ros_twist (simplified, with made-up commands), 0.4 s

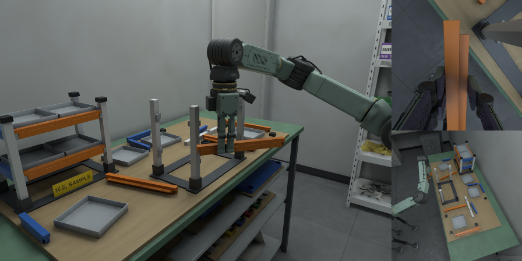R 626 334 181, 0 0 -100, 77 -64 0, 26. Base. Camera 245 959 461, 58 -76 -31, -80 -60 -1

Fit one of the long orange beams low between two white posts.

twist: {linear: {x: 0.036, y: -0.090, z: -0.003}, angular: {x: -0.01, y: 0.01, z: 0.73}}
gripper: {position: 0.017}
cmd_vel: {linear: {x: 0.000, y: 0.000}, angular: {z: 0.000}}
